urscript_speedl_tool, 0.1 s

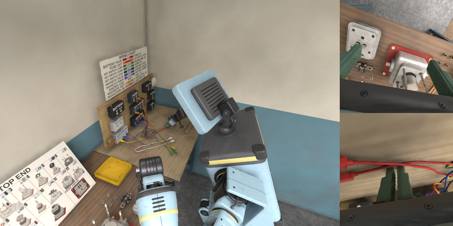R -4 855 1194, -61 76 24, -37 -1 -93, 6. L -45 642 371, 0 100 0, -27 0 -96, 110. Base. Camera 870, 2 52 85, 100 -4 0

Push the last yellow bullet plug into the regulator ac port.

speedl(in_tool([-0.036, 0.003, -0.055, 0.00, 0.00, 0.00]), a=5) # right
rq_move(237) # right
speedl(in_tool([0.000, 0.000, 0.000, 0.00, 0.00, 0.00]), a=5) # left
rq_move(0) # left
set_base([0.000, 0.000, 0.00])
